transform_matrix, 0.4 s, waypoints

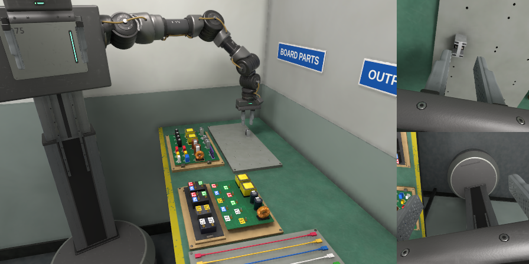R 457 9 486, 0 0 -100, 0 -100 0, 110. L 200 771 76, 0 -1 -100, -32 -95 1, 30. Base. Camera 1093 0 564, -79 44 -42, 50 87 -3
right matrix: 1.000 0.000 0.000 0.457 0.000 -1.000 -0.001 0.009 0.000 0.001 -1.000 0.486; gripper: 0.110
left matrix: 0.947 -0.321 -0.001 0.200 -0.321 -0.947 -0.013 0.771 0.004 0.012 -1.000 0.076; gripper: 0.030
base: 0.000 0.000 0.000

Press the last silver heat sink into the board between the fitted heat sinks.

right matrix: 1.000 0.000 0.000 0.457 0.000 -1.000 0.000 0.007 0.000 0.000 -1.000 0.486
left matrix: 0.947 -0.322 0.004 0.201 -0.322 -0.947 0.010 0.776 0.001 -0.011 -1.000 0.058
base: 0.000 0.000 -0.001
